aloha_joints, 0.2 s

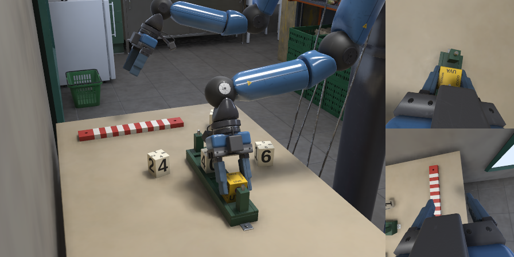R joints 11 15 89 12 -74 -14, 641 -274 177, 54 11 -84, 7 -99 -8, 78. L joints -1 14 70 -33 -83 95, 526 332 59, 4 54 -84, 100 0 5, 48. Torso joints 815. Base. Camera 868 1060 579, -28 -86 -42, -95 32 -1
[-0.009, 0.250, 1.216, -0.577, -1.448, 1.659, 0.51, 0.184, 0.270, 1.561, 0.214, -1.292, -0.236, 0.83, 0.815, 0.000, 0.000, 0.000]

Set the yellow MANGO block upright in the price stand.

[-0.031, 0.284, 1.141, -0.616, -1.460, 1.683, 0.35, 0.184, 0.269, 1.562, 0.214, -1.293, -0.236, 0.83, 0.815, 0.000, 0.000, 0.000]
